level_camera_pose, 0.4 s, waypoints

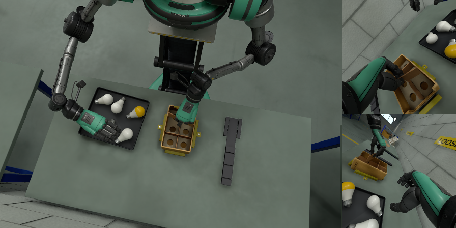R -251 912 214, 33 93 -17, 83 -37 -42, 64, tips 15 7 125, 21 86 126, 4 87 125, -12 87 122, -28 89 109. L 37 965 270, -4 100 -5, 45 6 89, 0, tips 16 -39 124, 24 -52 126, 7 -52 125, -10 -43 56, -22 -42 51. Base. Camera 1941, -1 96 29, 100 1 0
R437728303533593483583463458064t500500500i500500500m500500500r500500500l500500500 L509741317496600495545506589000t500500500i500500500m500500500r500500500l500500500 B500500500

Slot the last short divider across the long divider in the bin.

Rt500499500l500501500 L509743317497600495533506594000t502489497i498505498m499505497
